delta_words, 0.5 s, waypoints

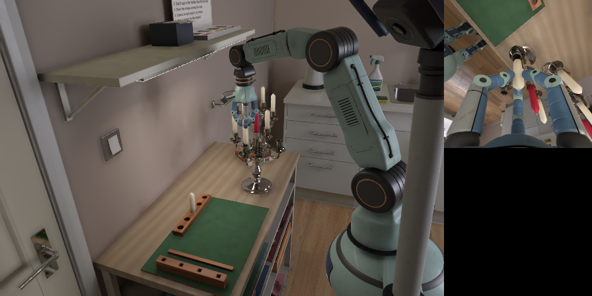R 68 441 1127, 2 100 2, -4 -2 100, 15, tips 0 -15 147, 14 8 146, -14 8 147. Base. Camera 775, -2 43 90, 100 4 0

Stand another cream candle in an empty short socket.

R left 4 down 8 near 5 tipleft 2 close 15t500505498i495497498m506496497 B500500500
